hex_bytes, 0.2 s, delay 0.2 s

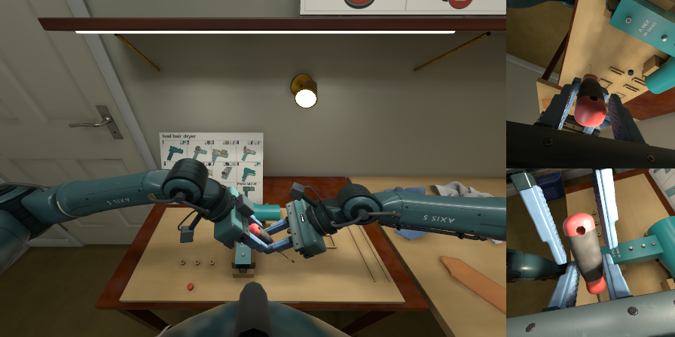R 36 382 211, -77 64 0, 0 0 100, 31. L 12 359 211, 59 81 0, -15 11 98, 48. Base. Head 0 38. Camera 1289, 0 61 79, 100 0 0

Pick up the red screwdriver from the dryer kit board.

800800800800800800FE6800800800800800800EDB800800800800800
